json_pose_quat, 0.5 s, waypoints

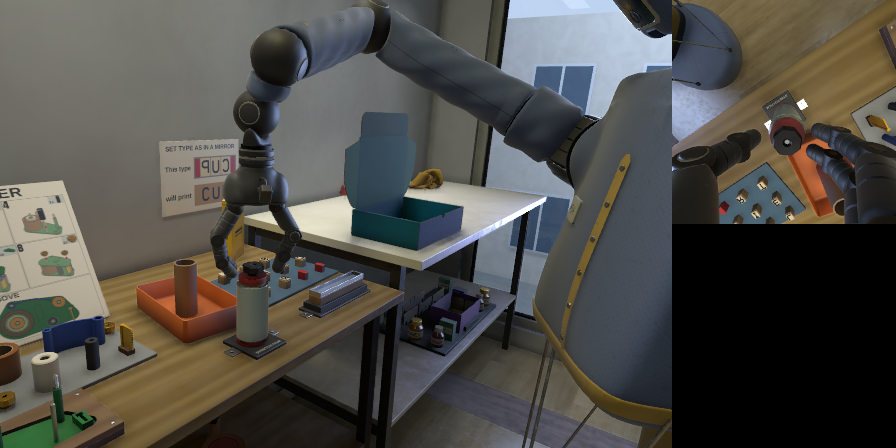R 696 -1 157, 0 0 -100, 91 42 0, 62, tips 0 -41 177, 15 44 178, -15 41 179. Camera 460 765 438, 12 -96 -25, -99 -14 5
{"arm": {"position": [0.696, -0.001, 0.157], "rotation": [0.002, -0.537, -0.844, -0.001], "gripper": 0.062, "thumb": [0.000, -0.041, 0.177], "index": [0.015, 0.044, 0.178], "middle": [-0.015, 0.041, 0.179]}}

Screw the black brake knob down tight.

{"arm": {"position": [0.696, 0.000, 0.161], "gripper": 0.060, "thumb": [0.000, -0.042, 0.177], "index": [0.015, 0.040, 0.178]}}
